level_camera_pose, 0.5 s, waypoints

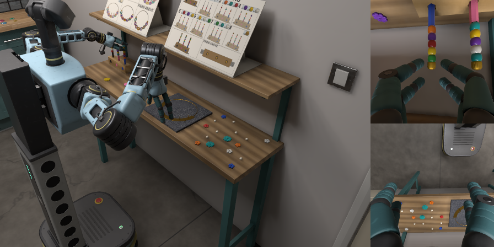R -104 635 967, 0 100 0, -66 0 75, 112, tips 19 -66 131, 19 66 131, -19 66 131, -19 -66 131. L -373 737 1834, 71 49 50, -57 0 82, 26, tips 18 21 131, 19 -21 131, -19 -21 131, -19 21 131. Base. Camera 1706, 0 58 81, 100 -1 0
R474659492500600500434500575112t500500500i500500500m500500500r500500500 L407684709571549550443500582026t500500500i500500500m500500500r500500500 B500500500

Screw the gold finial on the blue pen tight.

L408683710532547582407500536026t500501500r500499500
